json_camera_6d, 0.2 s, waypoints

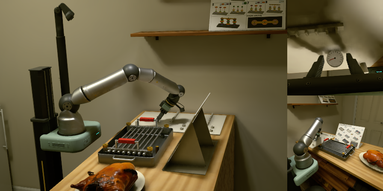R 95 146 2258, -52 77 37, -32 22 -92, 54. Base. Camera 690, -4 -97 -23
{"arm": {"position": [0.095, 0.146, 2.258], "rotation": [0.792, 0.597, -0.128, -0.317, 0.223, -0.922], "gripper": 0.054}, "base": [0.000, 0.000, 0.000]}

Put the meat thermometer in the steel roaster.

{"arm": {"position": [0.095, 0.140, 2.257], "rotation": [0.796, 0.592, -0.127, -0.313, 0.223, -0.923], "gripper": 0.028}, "base": [0.000, 0.000, 0.000]}
